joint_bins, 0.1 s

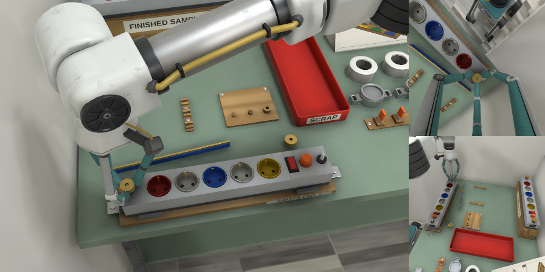R joints 113 1 -95 103 104 -82 -3, 476 185 72, 0 0 -100, -21 98 0, 18, tips 0 -15 199, 13 9 200, -13 8 199. Torso joints 241. Camera 125 138 645, 58 -14 -80, -27 -96 -2

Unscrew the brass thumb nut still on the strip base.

125 128 131 128 125 125 86 5 128 128 128 128 128 128 128 128 128 128
